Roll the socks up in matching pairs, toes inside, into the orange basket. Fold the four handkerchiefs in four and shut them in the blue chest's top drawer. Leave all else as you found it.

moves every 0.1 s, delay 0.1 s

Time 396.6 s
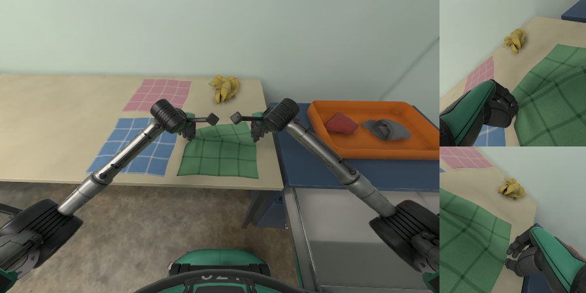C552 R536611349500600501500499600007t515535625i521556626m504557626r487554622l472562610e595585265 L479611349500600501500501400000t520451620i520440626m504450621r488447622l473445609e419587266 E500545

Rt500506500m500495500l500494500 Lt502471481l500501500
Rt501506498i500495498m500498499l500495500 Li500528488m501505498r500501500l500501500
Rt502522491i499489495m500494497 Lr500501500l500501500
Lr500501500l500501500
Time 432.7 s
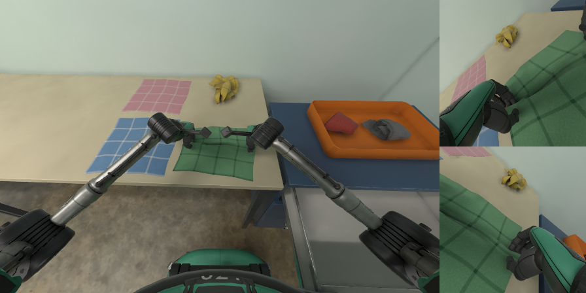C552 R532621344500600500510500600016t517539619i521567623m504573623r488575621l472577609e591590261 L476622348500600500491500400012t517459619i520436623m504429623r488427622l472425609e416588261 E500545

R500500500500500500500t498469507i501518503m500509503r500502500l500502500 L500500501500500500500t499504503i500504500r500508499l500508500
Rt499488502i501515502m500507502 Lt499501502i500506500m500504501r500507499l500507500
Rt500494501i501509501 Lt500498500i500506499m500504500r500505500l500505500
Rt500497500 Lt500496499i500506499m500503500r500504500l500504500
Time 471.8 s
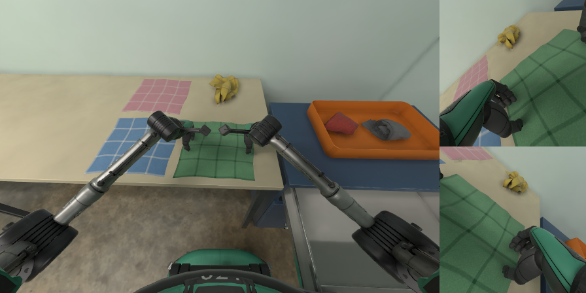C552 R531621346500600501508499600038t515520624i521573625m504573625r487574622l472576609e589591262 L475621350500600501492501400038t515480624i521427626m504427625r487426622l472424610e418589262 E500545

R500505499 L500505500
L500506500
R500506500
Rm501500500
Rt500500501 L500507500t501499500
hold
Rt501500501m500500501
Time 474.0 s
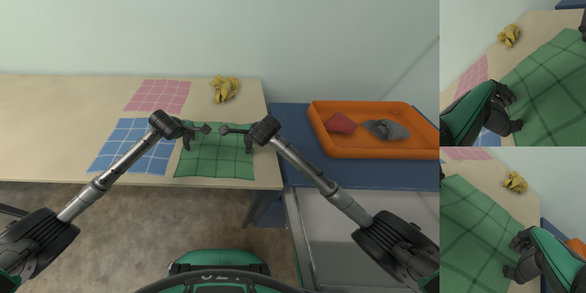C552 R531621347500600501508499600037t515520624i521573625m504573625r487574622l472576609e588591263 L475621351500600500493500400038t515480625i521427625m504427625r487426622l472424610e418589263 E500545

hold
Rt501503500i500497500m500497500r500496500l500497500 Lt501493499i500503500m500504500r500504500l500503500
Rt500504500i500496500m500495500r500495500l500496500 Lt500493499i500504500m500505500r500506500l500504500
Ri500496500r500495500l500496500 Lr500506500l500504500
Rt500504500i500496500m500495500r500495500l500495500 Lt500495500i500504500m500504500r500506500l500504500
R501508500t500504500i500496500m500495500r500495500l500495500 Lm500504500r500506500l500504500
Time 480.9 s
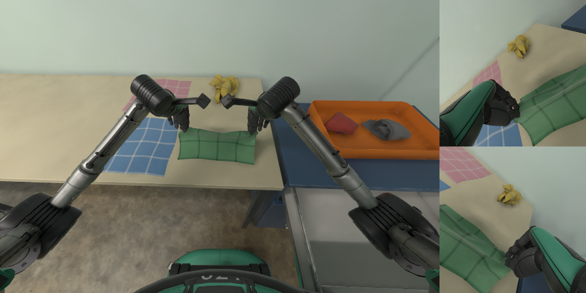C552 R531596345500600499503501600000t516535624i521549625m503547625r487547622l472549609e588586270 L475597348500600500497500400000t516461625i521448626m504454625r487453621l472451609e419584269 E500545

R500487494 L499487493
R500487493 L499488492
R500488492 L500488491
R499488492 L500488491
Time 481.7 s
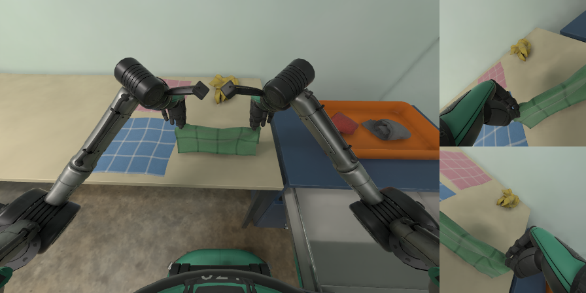C552 R531586340500600500502500600000t516535624i521549625m503547625r487547622l472549609e588584272 L475586341500600500497500400000t516461625i521448626m504454625r487453621l472451609e418583270 E500545

R500489493 L500489492
R500493495 L500493495
L500497498
R500499500
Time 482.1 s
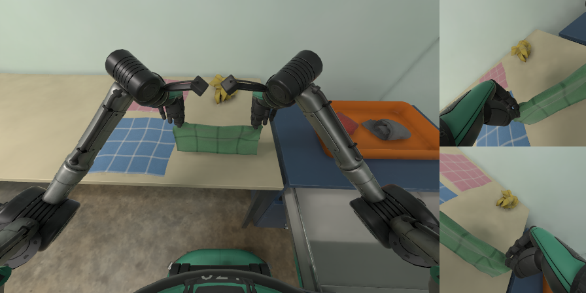C552 R531582337500600500502500600000t516535624i521549625m503547625r487547622l472549609e588583273 L475582339500600500497500400000t516461625i521448626m504454625r487453621l472451609e418582271 E500545

hold
hold
hold
hold
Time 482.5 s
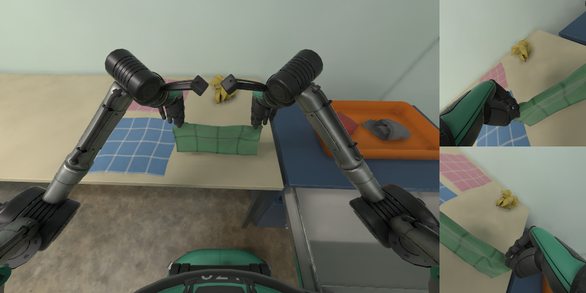C552 R531582337500600499502501600000t516535624i521549625m503547625r487547622l472549609e588583273 L475582339500600500497500400000t516461625i521448626m504454625r487453621l472451609e418582271 E500545

hold
hold
hold
hold
hold
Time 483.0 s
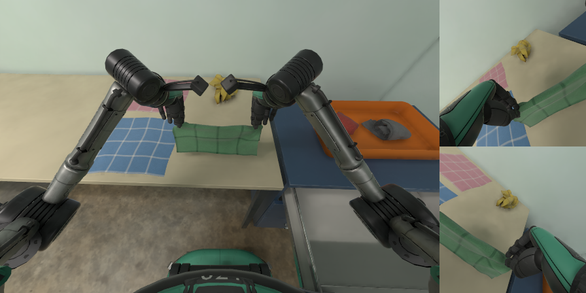C552 R531582338500600499502501600000t516535624i521549625m503547625r487547622l472549609e588583273 L475582339500600500497500400000t516461625i521448626m504454625r487453621l472451609e418582271 E500545

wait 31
L500500499
R500504498 L500504498
R500508496 L500508496
R500510495 L500511495
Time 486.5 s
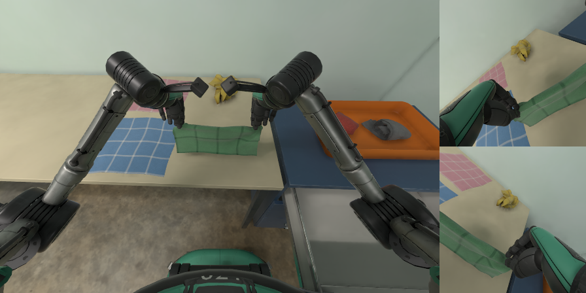C552 R531583337500600499502501600000t516535624i521549625m503547625r487547622l472549609e588583273 L475584338500600500497500400000t516461625i521448626m504454625r487453621l472451609e418582271 E500545

R500511494500500499500 L500510494
R500511494 L500511494
R500511496 L499511496
R500511501 L499512501e496500496
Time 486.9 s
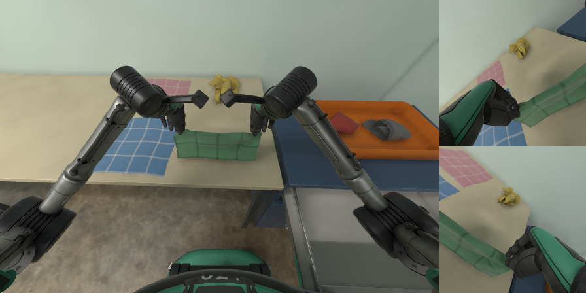C552 R531588335500600500502500600000t516535624i521549625m503547625r487547622l472549609e589585270 L474588336500600500497500400000t516461625i521448626m504454625r487453621l472451609e417584267 E500545

R500512505498501500500 L500512506499500500500
R500513508 L500513508498500500500
R500513509498500500500 L501512509497500500500
R501512510497500500500 L501512510496500500500
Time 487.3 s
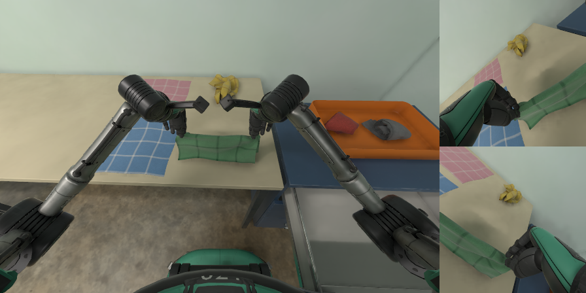C552 R531592337500600498503502600000t516535624i521549625m503547625r487547622l472549609e589586269 L474593338500600498497498400000t516461625i521448626m504454625r487453621l472451609e416585266 E500545

R501511511496500501500 L501511511496500500500
R501511511495500501500 L500510512496500500500
R501511511495500500500 L500510512496500500500
R500510512496500500500 L500511511495500500500
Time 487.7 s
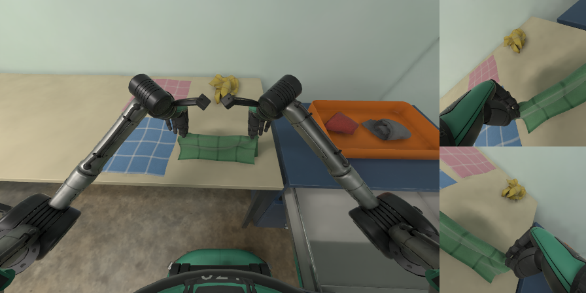C552 R531598341500600492503508600000t516535624i521549625m503547625r487547622l472549609e588586270 L475598343500600492497492400000t516461625i521448626m504454625r487453621l472451609e418585268 E500545

R500510512496500500500 L500511511495499501500
R501511512495500500500 L500511512496500501500
R501511512495500500500 L500510512496500500500m501511493
R500510512495500500500 L500510512495500500500
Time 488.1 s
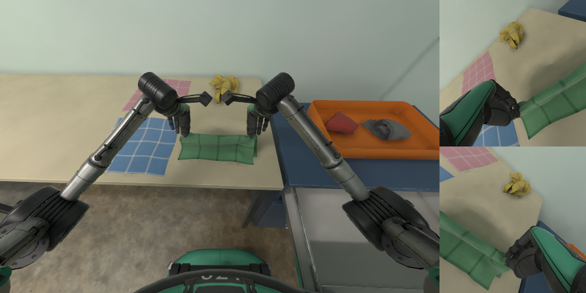C552 R531603347500599484503516599000t516535624i521549625m503547625r487547622l472549609e585585273 L475603348499599484497484401000t516461625i521448626m504455625r487453621l472451609e422584272 E500545

R500510512495500500500 L500510513495500500500
R501510513495500501500 L500510514495500500500
R501511513495500501500 L500511513495500500500t507466477
R501510513495500500500 L501510513495500500500
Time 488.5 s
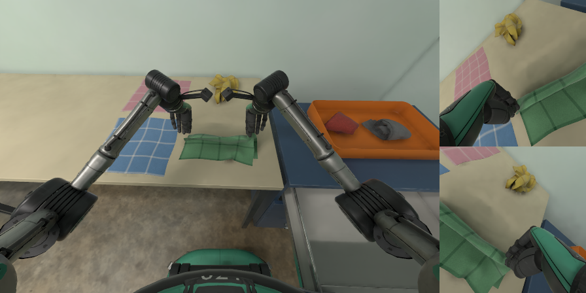C552 R531607352500597476502524597000t516535624i521549625m503547625r487547622l472549609e582584276 L475608353499597476497476403000t514449621i522449626m504457623r487453621l472451609e425582276 E500545

R500510512494500500500 L501510513494500500500
R501510513494500500500 L500510513494500501500t501505502i499503499m500494501r500497500l501496500
R501510513495501500500 L500510513495499501500
R501508512496501500500 L500508512496499500500t501498499i498508497m500497501
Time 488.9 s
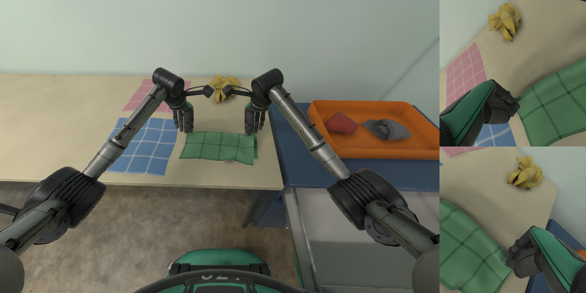C552 R531611356500595468502532595000t516535624i521549625m503547625r487547622l472549609e577581280 L475612358499595468497468405000t515449622i522447626m504456623r487452621l472450609e430580281 E500545

R500507510497500500500 L500506510497500500500t503478489i497519492m500503499
R500506509498500500500 L500505510498500500500t503480489i498518492m500502499
R500505509498500500500 L500505510498500500500t501492495i497510496m500499500
R501505510497500500500 L500505510498500500500t500504501i496499500m500498501
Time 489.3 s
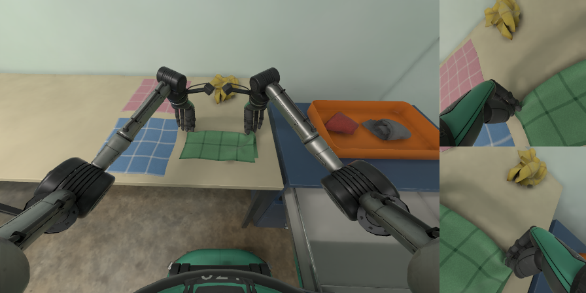C552 R531615361500593463503537593000t516535624i521549625m503547625r487547622l472549609e574578284 L475615362499593463498463407000t515444619i525454624m504454623r487450621l473447609e434577284 E500545

R501506510497500500500 L500505510498500500500t500506502i498498501m500498501
R500506510498500500500 L500506510497500500500t499510504i499498502m500497502
R500505509498500500500 L500505509t499510503i500498501
R500503506 L501503506499500500500i500499501m500497502
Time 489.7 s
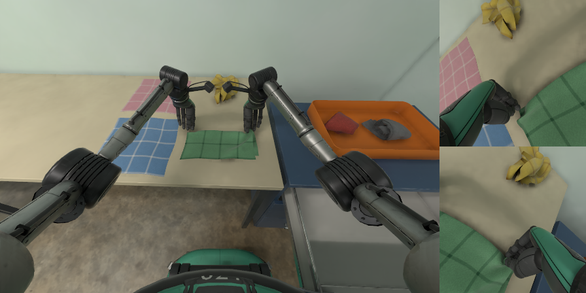C552 R532617365500591458503542591000t516535624i521549625m503547625r487547622l472549609e570575287 L475618367499591458498458409000t514445619i523450626m504454624r487450621l473447609e438573288 E500545

Lt498511502i501499500m499496502
Lt498509502
Lt497509502
Li502496501
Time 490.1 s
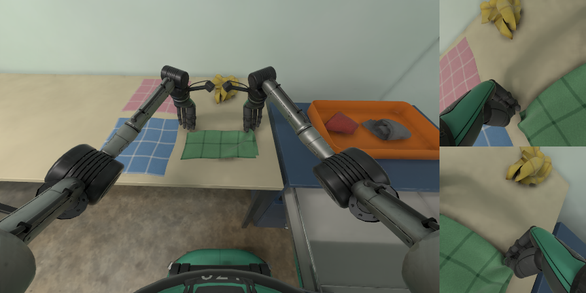C552 R531618366499591458502542591000t516535624i521549625m503547625r487547622l472549609e569573289 L475618368499591458498458409000t514446618i523452625m504454623r487450621l473447609e440572289 E500545

Lt497509502
R501499500t505539479i497477488m502490494r500502500l500502501 L500499500t496511502i502494502m499494502r500498500l499499501
R501498501t502523490i499492495m501501497r500508500l499507501 L500498501t496517503i503489503m499489503r500493501l499494501
R500498502t500501499i500511501m501511499r500515500l500515501 L500497501t495524504i504483504m499487503r500491500l498490500
R499498503t499493501i500516501m500516500r500517501l500516500 L500497501t495526504i503484504m498485503r501491500l500491500
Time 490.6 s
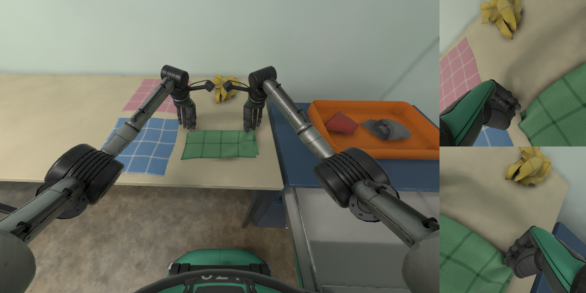C552 R532618367499591458503542591000t516537623i521551625m504550625r487552622l472553610e569573289 L475618368499591458498458409000t514453617i526446626m503449624r487445622l472443610e440572289 E500545

R500498503t499489502i500515500m500516501r500511500 L500497501t498514502i500490502m500489501r500492500l500493500
R500498502t499491501i500508499m500509500l501505499 L500497502t501505501i499496500l501495500
R500498502t500497500m500502500 L500497502t502500502i498499500m501497500r500497500
R500498502i500499500 L500497501t503499502i498501499
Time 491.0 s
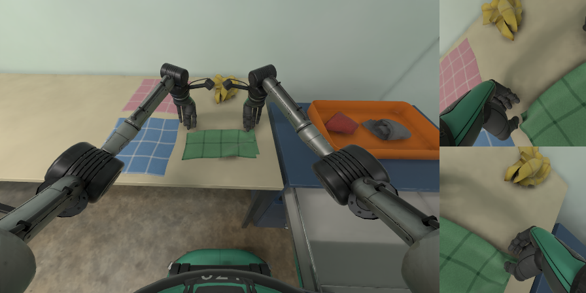C552 R532617368499591458503542591023t515528624i521566625m504567625r487566622l472567609e568572289 L475617369499591458498458409023t511473621i526433629m503435626r487436622l472434609e440571290 E500545

R500498503 L500498501i498500499
R500498503 L500497501t502499501i498500498
R500494502502500500500t500494500i500506500m500506500r500506500l500507500 L500494501502500500500t501504501i498496498m501495499r500495500l500495500
R500489500505500500500t500492500i500509500m500509500r500509500l500509500 L499489500505500500500t501509501i498491499m501490499r500490500l500490500
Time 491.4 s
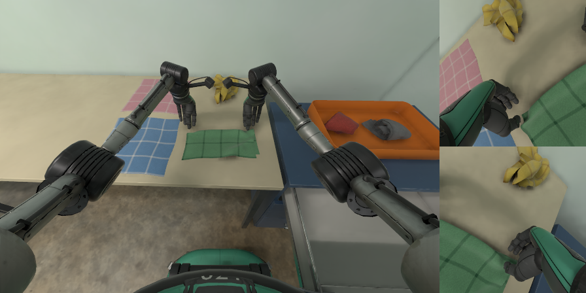C552 R532616369500591458502542591023t515528624i521565625m504566625r487566622l473568609e567571290 L475616369499591458498458409022t513472623i524434627m503435626r488435622l472433609e441571290 E500545

R500484499508500500500t500493500 L497485499508500500500
R500482499509500500500 L497483499509500500500m500495500
R500482500509500500500 L497483499509500500500t501502501i499499499
R500482500509500500500 L497484499508500500500
